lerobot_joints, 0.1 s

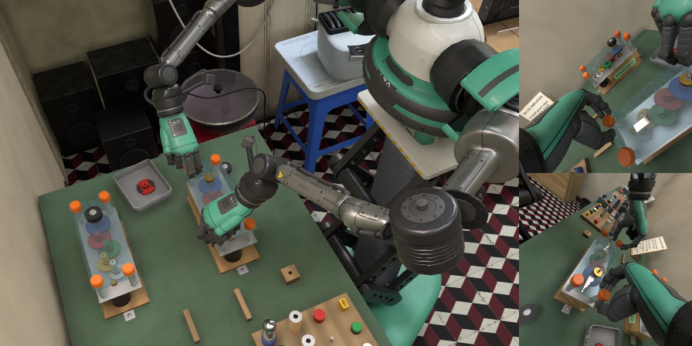R joints 77 52 -89 86 115 -58 -66, 489 -168 143, 0 0 -100, 4 100 0, 23, tips 16 28 124, 24 66 125, 6 66 124, -10 43 58, -21 41 54. L joints 94 32 -113 107 45 -59 87, 490 39 143, -1 -1 -100, -99 12 1, 27, tips 15 -26 124, 24 -68 126, 6 -68 125, -10 -41 66, -22 -39 59. Torso joints 326. Base. Camera 664 627 1085, -26 -58 -77, -91 41 0
{"right_j1.pos": 76.9, "right_j2.pos": 51.5, "right_j3.pos": -89.1, "right_j4.pos": 85.5, "right_j5.pos": 114.9, "right_j6.pos": -58.4, "right_j7.pos": -66.1, "right_grip.pos": 24, "right_thumb_x.pos": 15.5, "right_thumb_y.pos": 28.1, "right_thumb_z.pos": 123.8, "right_index_x.pos": 24.0, "right_index_y.pos": 66.4, "right_index_z.pos": 124.9, "right_middle_x.pos": 6.2, "right_middle_y.pos": 66.4, "right_middle_z.pos": 124.4, "right_ring_x.pos": -9.8, "right_ring_y.pos": 42.5, "right_ring_z.pos": 58.4, "right_little_x.pos": -21.4, "right_little_y.pos": 40.7, "right_little_z.pos": 53.5, "left_j1.pos": 94.3, "left_j2.pos": 32.4, "left_j3.pos": -113.3, "left_j4.pos": 107.1, "left_j5.pos": 44.6, "left_j6.pos": -59.4, "left_j7.pos": 86.8, "left_grip.pos": 28, "left_thumb_x.pos": 14.8, "left_thumb_y.pos": -26.1, "left_thumb_z.pos": 124.1, "left_index_x.pos": 24.1, "left_index_y.pos": -68.4, "left_index_z.pos": 125.6, "left_middle_x.pos": 5.9, "left_middle_y.pos": -68.1, "left_middle_z.pos": 124.8, "left_ring_x.pos": -9.5, "left_ring_y.pos": -40.7, "left_ring_z.pos": 65.7, "left_little_x.pos": -21.6, "left_little_y.pos": -38.6, "left_little_z.pos": 59.0, "t1.pos": 326.3, "forward.pos": 0.0, "left.pos": 0.0, "turn_left.pos": 0.0}

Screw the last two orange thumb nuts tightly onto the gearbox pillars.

{"right_j1.pos": 77.2, "right_j2.pos": 40.4, "right_j3.pos": -87.0, "right_j4.pos": 69.7, "right_j5.pos": 118.7, "right_j6.pos": -79.5, "right_j7.pos": -94.2, "right_grip.pos": 24, "right_thumb_x.pos": 15.7, "right_thumb_y.pos": 28.2, "right_thumb_z.pos": 123.9, "right_index_x.pos": 24.0, "right_index_y.pos": 66.3, "right_index_z.pos": 124.8, "right_middle_x.pos": 5.4, "right_middle_y.pos": 65.9, "right_middle_z.pos": 124.3, "right_ring_x.pos": -10.0, "right_ring_y.pos": 42.4, "right_ring_z.pos": 57.8, "right_little_x.pos": -21.0, "right_little_y.pos": 40.7, "right_little_z.pos": 53.8, "left_j1.pos": 91.0, "left_j2.pos": 23.5, "left_j3.pos": -109.3, "left_j4.pos": 101.6, "left_j5.pos": 47.6, "left_j6.pos": -81.1, "left_j7.pos": 110.4, "left_grip.pos": 28, "left_thumb_x.pos": 15.0, "left_thumb_y.pos": -26.1, "left_thumb_z.pos": 124.1, "left_index_x.pos": 24.1, "left_index_y.pos": -68.3, "left_index_z.pos": 125.7, "left_middle_x.pos": 5.8, "left_middle_y.pos": -67.8, "left_middle_z.pos": 124.9, "left_ring_x.pos": -9.5, "left_ring_y.pos": -39.9, "left_ring_z.pos": 65.8, "left_little_x.pos": -21.0, "left_little_y.pos": -38.5, "left_little_z.pos": 58.8, "t1.pos": 325.5, "forward.pos": 0.0, "left.pos": 0.0, "turn_left.pos": 0.0}
